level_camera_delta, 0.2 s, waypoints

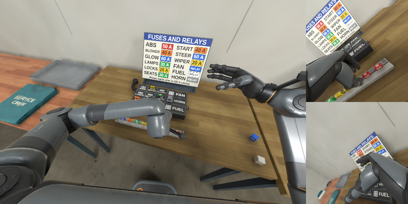R 227 243 326, -98 10 15, 16 5 99, 96, tips 17 -13 122, 29 106 123, 6 107 125, -18 107 121. L 65 516 281, 1 100 5, -28 5 -96, 27, tips 17 -25 124, 25 -68 125, 6 -69 125, -13 -40 67. Base. Camera 582, 0 76 65, 100 0 0

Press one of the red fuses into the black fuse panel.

R500500500 L500499500500500500500t500500500i500500500m500500500r500500499 B500500500
